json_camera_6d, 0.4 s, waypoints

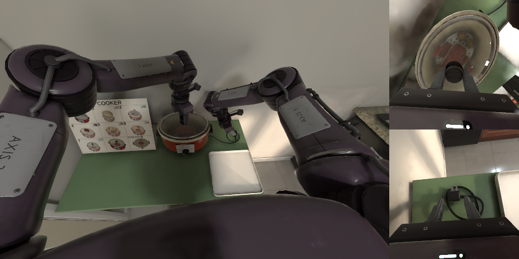R 233 5 792, 53 47 71, 6 81 -58, 44. L -55 -56 643, 0 58 81, 56 67 -48, 37. Base. Head -12 54. Camera 696, 0 -58 -81
{"right": {"position": [0.233, 0.005, 0.792], "rotation": [0.848, -0.348, -0.401, 0.055, 0.809, -0.585], "gripper": 0.044}, "left": {"position": [-0.055, -0.056, 0.643], "rotation": [0.827, -0.459, 0.325, 0.562, 0.671, -0.484], "gripper": 0.037}, "base": [0.000, 0.000, 0.000], "head": [-0.208, 0.941]}

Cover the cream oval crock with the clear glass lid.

{"right": {"position": [0.243, 0.014, 0.806], "rotation": [0.847, -0.347, -0.402, 0.056, 0.811, -0.583], "gripper": 0.044}, "left": {"position": [-0.056, -0.050, 0.650], "rotation": [0.827, -0.460, 0.323, 0.562, 0.670, -0.486], "gripper": 0.021}, "base": [0.000, 0.000, 0.000], "head": [-0.206, 0.940]}
